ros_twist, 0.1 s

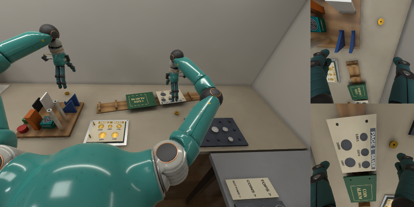R 611 -332 95, 0 0 -100, -99 -14 0, 126, tips 0 -86 138, 12 85 140, -12 85 140. L 607 261 189, 0 0 -100, 100 0 0, 126, tips 0 83 140, 12 -82 142, -12 -82 142. Base. Camera -91 -154 651, 72 -9 -68, -6 -100 6

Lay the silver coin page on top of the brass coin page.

right_twist: {linear: {x: 0.075, y: -0.116, z: -0.025}, angular: {x: 0.00, y: 0.02, z: 0.06}}
right_gripper: {position: 0.126}
right_thumb: {thumb_x: 0.000, thumb_y: 0.000, thumb_z: 0.000}
right_index: {index_x: 0.000, index_y: 0.000, index_z: 0.000}
right_middle: {middle_x: 0.000, middle_y: 0.000, middle_z: 0.000}
left_twist: {linear: {x: 0.000, y: 0.000, z: 0.000}, angular: {x: 0.00, y: 0.00, z: 0.00}}
left_gripper: {position: 0.126}
left_thumb: {thumb_x: 0.000, thumb_y: 0.000, thumb_z: 0.000}
left_index: {index_x: 0.000, index_y: 0.000, index_z: 0.000}
left_middle: {middle_x: 0.000, middle_y: 0.000, middle_z: 0.000}
cmd_vel: {linear: {x: 0.000, y: 0.000}, angular: {z: 0.00}}
